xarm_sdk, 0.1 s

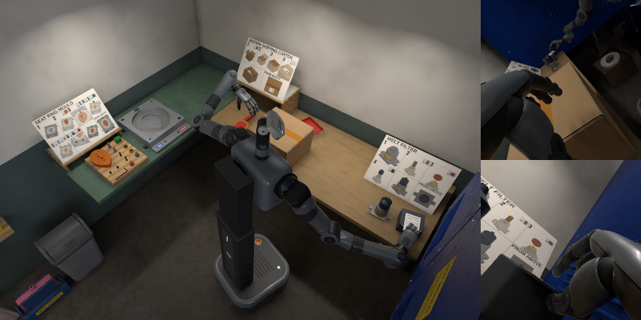R 612 -564 83, 86 15 -48, 47 10 87, 12, tips 17 27 124, 25 68 125, 6 44 75, -13 40 67. L 321 508 296, 5 -22 -97, -22 95 -23, 96, tips 17 14 121, 29 -107 123, 6 -108 124, -18 -109 120. Base. Camera -612 -818 1694, 36 55 -75, 82 -57 -2
right.set_servo_cartesian([611.7, -564.2, 83.2, 119.0, 0.7, 100.2])
right.set_gripper_position(107)
right.move_thumb(17.1, 27.2, 123.8)
right.move_index(25.4, 67.6, 124.8)
right.move_middle(5.6, 43.9, 75.2)
right.move_ring(-13.1, 40.2, 66.7)
left.set_servo_cartesian([321.2, 508.5, 296.1, -167.0, -0.3, -167.0])
left.set_gripper_position(850)
left.move_thumb(16.8, 14.2, 121.0)
left.move_index(29.2, -107.4, 122.6)
left.move_middle(5.6, -108.2, 123.8)
left.move_ring(-18.1, -108.5, 120.4)
base.move(0.0, 0.0, 0.0)

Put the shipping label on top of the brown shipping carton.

right.set_servo_cartesian([611.5, -564.2, 83.3, 118.9, 0.7, 100.2])
right.set_gripper_position(56)
right.move_thumb(17.1, 32.2, 123.8)
right.move_index(25.5, 64.4, 124.8)
right.move_middle(5.6, 43.9, 75.7)
right.move_ring(-13.1, 40.2, 66.8)
left.set_servo_cartesian([320.8, 508.4, 296.2, -167.0, -0.3, -167.0])
left.move_thumb(16.6, 14.2, 121.0)
left.move_index(29.4, -107.3, 122.6)
left.move_ring(-18.2, -108.5, 120.4)
